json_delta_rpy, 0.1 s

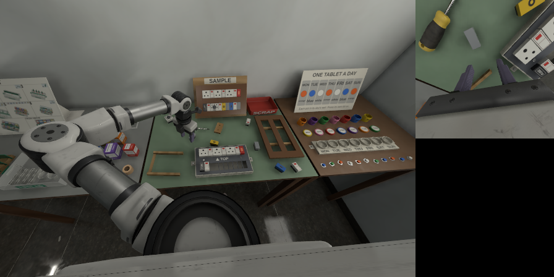R 694 66 82, -1 0 -100, -64 -77 1, 52. Base. Head -4 53. Camera 244 -6 649, 61 -5 -79, -8 -100 0

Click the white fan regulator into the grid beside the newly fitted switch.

{"arm": {"position": {"x": 23.1, "y": 14.0, "z": -1.0}, "rotation": {"roll": 0.0, "pitch": 0.0, "yaw": 7.6}}}
